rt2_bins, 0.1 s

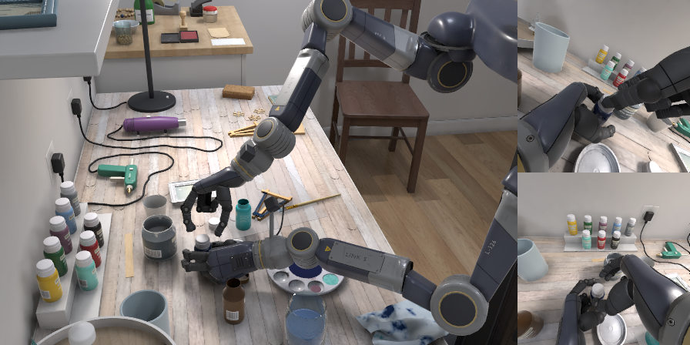R 657 -14 102, 22 45 -87, 91 -41 2, 44, tips 15 17 124, 24 76 126, 6 76 125, -10 40 66, -22 39 60. L 671 -18 35, 55 -73 -41, -82 -57 -9, 44, tips 15 -17 124, 24 -75 125, 6 -77 125, -10 -40 64, -22 -39 57. Camera 693 847 768, -14 -84 -53, -99 16 2

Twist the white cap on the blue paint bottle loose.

0 127 128 127 127 130 116 138 128 128 128 128 128 128 128 128 128 128 128 128 128 128 128 128 128 128 128 128 128 142 128 128 128 128 128 128 128 128 128 128 128 128 128 128 128
